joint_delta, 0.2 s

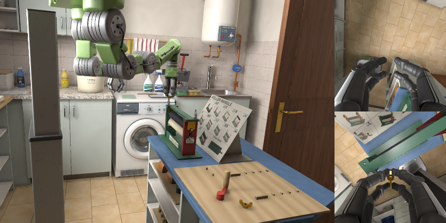R joints -38 33 49 28 122 145 -73, 520 151 281, -1 -2 -100, -60 -80 2, 0, tips 19 -6 146, 18 8 146, -18 8 146, -18 -6 146. L joints 59 0 72 42 120 148 -112, 326 598 235, 0 0 -100, 99 11 0, 16, tips 18 16 147, 18 -16 147, -18 -16 147, -18 16 147. Torso joints 824. Base. Camera -118 -1154 524, 42 88 -23, 91 -42 6

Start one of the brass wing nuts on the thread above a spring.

R480643348483553432573500t500515492i500476487m500477488r500523487 L500499502499499502499500t500500500i500500500m500500500r500500500 B500500500
